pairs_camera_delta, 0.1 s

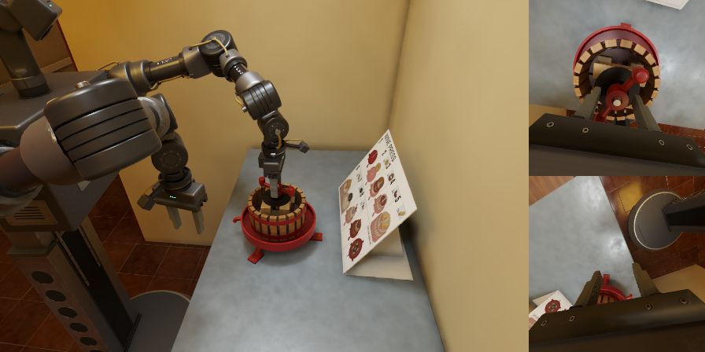R -184 120 770, 7 82 56, -94 -14 32, 54. L 35 34 967, 7 82 57, -19 57 -80, 56. Base. Camera 783, -7 -82 -57

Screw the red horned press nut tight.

R: position x=+0 y=+0 z=+0 | L: position x=+0 y=+0 z=+0 grip=-40 | base forward=+0 left=+0 turn_left=+0.0
